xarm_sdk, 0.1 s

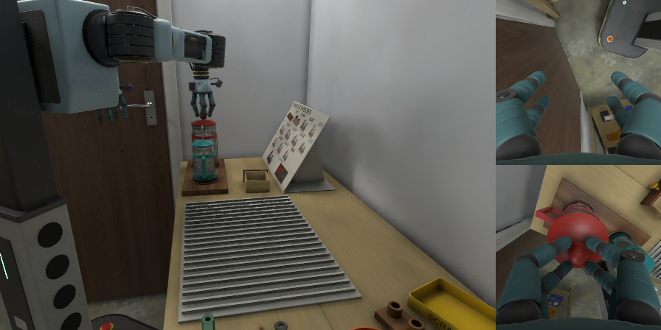R 586 -68 1002, 0 0 -100, -47 -88 0, 16, tips 19 -16 131, 19 16 131, -19 16 131, -19 -16 131. L 383 204 999, 0 0 -100, -97 -26 0, 80, tips 19 48 131, 19 -48 131, -19 -48 131, -19 48 131. Base. Camera -474 -763 1201, 86 40 -32, 42 -91 -1
right.set_servo_cartesian([586.1, -67.7, 1001.9, 179.8, 0.1, -28.2])
right.set_gripper_position(124)
right.move_thumb(18.9, -16.0, 130.9)
right.move_index(18.6, 16.5, 130.6)
right.move_middle(-18.6, 16.4, 130.9)
right.move_ring(-18.6, -16.1, 131.0)
left.set_servo_cartesian([383.0, 203.8, 999.0, -179.9, 0.2, -74.9])
left.set_gripper_position(608)
left.move_thumb(19.0, 48.0, 131.2)
left.move_index(18.6, -48.0, 131.3)
left.move_middle(-18.6, -48.1, 131.5)
left.move_ring(-18.6, 48.2, 131.4)
base.move(0.0, 0.0, 0.0)

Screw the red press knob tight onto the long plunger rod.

right.set_servo_cartesian([586.5, -67.6, 1001.7, 180.3, 0.3, 6.9])
right.set_gripper_position(129)
right.move_index(18.6, 17.5, 131.2)
right.move_middle(-18.6, 16.4, 131.0)
right.move_ring(-18.6, -16.4, 131.1)
left.set_servo_cartesian([383.1, 203.8, 998.9, -180.0, 0.1, -74.9])
left.set_gripper_position(612)
left.move_thumb(19.0, 48.2, 131.2)
left.move_index(18.6, -48.3, 131.2)
left.move_middle(-18.6, -48.4, 131.4)
left.move_ring(-18.6, 48.0, 131.3)
